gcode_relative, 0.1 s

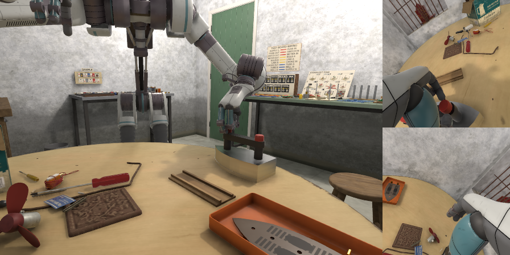R 613 -212 423, 0 0 -100, 100 0 0, 119, tips 21 -14 152, 30 130 154, 6 130 155. L 546 262 114, -2 0 -100, -67 74 1, 19, tips 24 -31 134, 25 -86 135, 9 -55 88. Base. Camera 1236 -54 291, -95 25 -21, 25 97 0

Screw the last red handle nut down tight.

T2 G91 G1 X-0.6 Y0.5 Z0.4 A0.0 B0.1 C10.9 S19.2
